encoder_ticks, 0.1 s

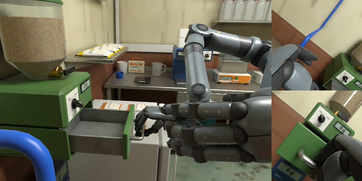R joints 103 28 -103 102 -154 79 -62, 590 62 1070, 57 1 -82, 82 0 57, 0, tips 16 38 123, 24 53 125, 6 50 125, -13 57 121. L joints -18 57 44 116 -84 53 -121, 482 359 1310, 50 -81 -30, -84 -54 6, 96, tips 17 13 122, 29 -106 124, 6 -107 125, -18 -107 121. Torso joints 753. Camera 561 608 1421, 8 -94 -33, -100 -9 2
3218,2371,880,3204,301,2945,1342,0,16,38,123,24,53,125,6,50,125,-13,57,121,1839,2700,2551,3367,1096,2653,666,96,17,13,122,29,-106,124,6,-107,125,-18,-107,121,753

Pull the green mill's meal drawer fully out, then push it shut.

3204,2362,878,3104,296,2869,1307,0,17,42,121,25,59,126,6,53,125,-13,61,121,1845,2706,2541,3361,1094,2650,667,96,17,13,122,29,-106,124,6,-107,125,-18,-107,121,754
